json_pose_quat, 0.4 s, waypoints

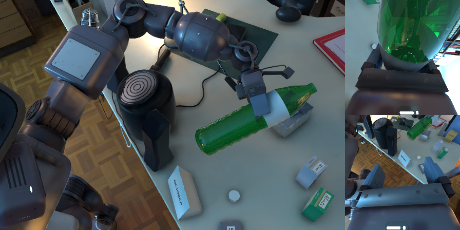R 533 -72 350, 8 95 -30, 97 -1 23, 94. L 772 405 241, 43 -84 -31, -12 -40 91, 78. Camera 714 -82 946, -21 51 -83, 96 26 -8
{"right": {"position": [0.533, -0.072, 0.350], "rotation": [0.343, -0.524, -0.613, -0.482], "gripper": 0.094}, "left": {"position": [0.772, 0.405, 0.241], "rotation": [0.544, 0.807, 0.075, 0.218], "gripper": 0.078}}

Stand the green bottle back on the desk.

{"right": {"position": [0.533, -0.073, 0.350]}, "left": {"position": [0.792, 0.351, 0.252], "rotation": [0.470, 0.800, -0.133, 0.348], "gripper": 0.074}}
